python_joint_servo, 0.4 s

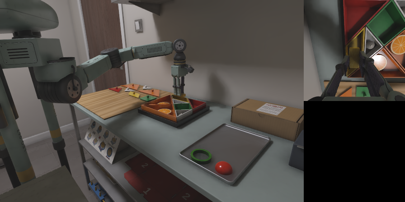R joints -67 101 85 82 80 96 39, 750 243 85, 0 0 -100, -83 -56 0, 28. Torso joints 619. Base. Camera 471 -673 369, 12 94 -33, 99 -15 -6
arm.servo_j([-1.167, 1.758, 1.489, 1.435, 1.392, 1.676, 0.687])
arm.gripper.move(0.028)
torso.move(0.619)
base.move(0.000, 0.000, 0.000)

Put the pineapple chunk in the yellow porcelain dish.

arm.servo_j([-1.173, 1.743, 1.502, 1.450, 1.405, 1.659, 0.683])
arm.gripper.move(0.024)
